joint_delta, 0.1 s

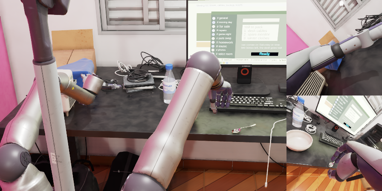R joints -1 39 96 -87 23 82, 684 -264 906, 7 -2 -100, 98 -19 7, 32, tips 17 27 137, 25 76 138, 6 76 138, -14 77 133. L joints 8 66 66 -124 41 122, 813 373 817, 35 28 -89, -74 -51 -45, 106, tips 135 -3 36, 34 -160 104, 5 -158 122, -22 -160 106. Camera -775 -554 1675, 83 35 -43, 36 -93 -5

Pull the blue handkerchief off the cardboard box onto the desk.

R500500500500500500499t500500500i500499500r500500500 L492525487551515491500t500502498i500500500m500500501r500500500
